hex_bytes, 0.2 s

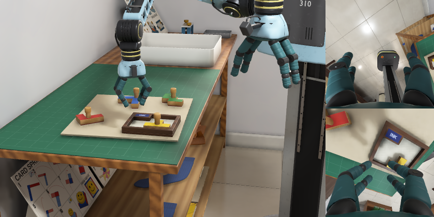R -101 510 1473, 1 100 -1, 97 -1 24, 34, tips 19 -25 131, 19 25 131, -19 25 131, -19 -25 131. L 218 304 1038, 0 100 0, -72 0 69, 112, tips 19 66 131, 19 -66 131, -19 -66 131, -19 66 131. Base. Camera 624, 0 34 94, 100 1 0

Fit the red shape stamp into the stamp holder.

97C5D08027F77FB857B25800800800800800800800800800800800800800800800800800800000800800800800800800800800800800800800800800800
